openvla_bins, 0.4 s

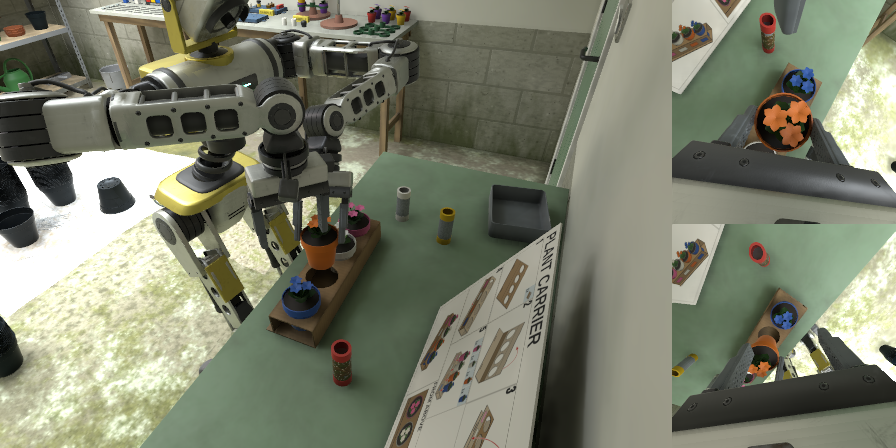R -68 11 682, 3 78 62, -93 26 -27, 89. L -30 21 801, -4 99 11, -99 -6 13, 72. Base. Camera 664, -3 -79 -62

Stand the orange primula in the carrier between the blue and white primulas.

128 128 128 128 128 128 206 129 159 152 128 128 128 162 128 128 128
